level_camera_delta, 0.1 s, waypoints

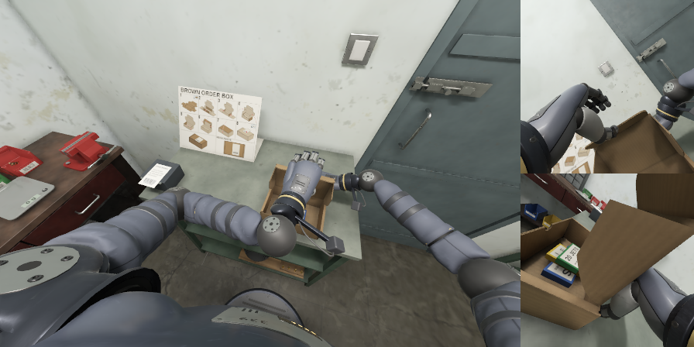R 197 590 390, -30 94 13, -87 -33 37, 60, tips 15 9 124, 21 84 125, 4 84 125, -12 84 122, -28 87 109. L 143 363 303, 35 64 68, -30 77 -57, 40, tips 15 -19 124, 21 -75 126, 4 -75 125, -12 -75 122, -27 -77 109. Base. Head 15 50. Camera 1475, 0 77 64, 100 0 0

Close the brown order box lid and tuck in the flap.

R500499499500500500499t500500500i500500500m500500500r500500500l500500500 L510491515486503508499t500500500i500500500m500501500r500500500l500500500 B500500500 E499500
